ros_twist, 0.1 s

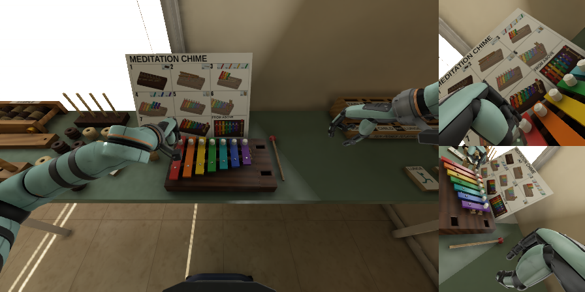R 491 -303 952, 0 0 -100, 82 57 0, 13, tips 13 21 105, 13 57 106, 5 37 62. L 561 131 877, 32 -12 -94, -94 7 -33, 0, tips 18 -37 68, 15 -39 104, 5 -37 62. Base. Head 0 34. Camera 226 -1 1234, 64 0 -77, 0 -100 0

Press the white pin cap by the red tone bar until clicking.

right_twist: {linear: {x: 0.000, y: 0.000, z: 0.000}, angular: {x: 0.00, y: 0.00, z: 0.00}}
right_gripper: {position: 0.014}
right_thumb: {thumb_x: 0.000, thumb_y: 0.000, thumb_z: 0.000}
right_index: {index_x: 0.000, index_y: 0.000, index_z: 0.000}
right_middle: {middle_x: 0.000, middle_y: 0.000, middle_z: 0.000}
left_twist: {linear: {x: 0.004, y: 0.002, z: -0.019}, angular: {x: 0.00, y: 0.00, z: 0.00}}
left_gripper: {position: 0.000}
left_thumb: {thumb_x: 0.000, thumb_y: 0.000, thumb_z: 0.000}
left_index: {index_x: 0.000, index_y: 0.000, index_z: 0.000}
left_middle: {middle_x: 0.000, middle_y: 0.000, middle_z: 0.000}
cmd_vel: {linear: {x: 0.000, y: 0.000}, angular: {z: 0.00}}
head: {pan: 0.00, tilt: 0.00}
